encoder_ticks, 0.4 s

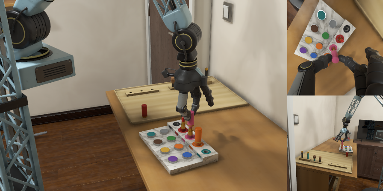R joints 57 37 3 117 7 24 -75, 426 -461 132, 9 1 -100, 96 25 9, 15, tips 0 -20 175, 30 99 175, 0 18 177, -30 99 175. Torso joints 610. Camera -374 -1220 690, 56 72 -41, 78 -63 -4
2692,2470,2087,3379,2125,2317,1197,15,0,-20,175,30,99,175,0,18,177,-30,99,175,610

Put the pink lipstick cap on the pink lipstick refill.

2745,2497,2130,3387,2143,2277,1157,0,0,12,158,30,99,175,0,-30,147,-30,99,175,610
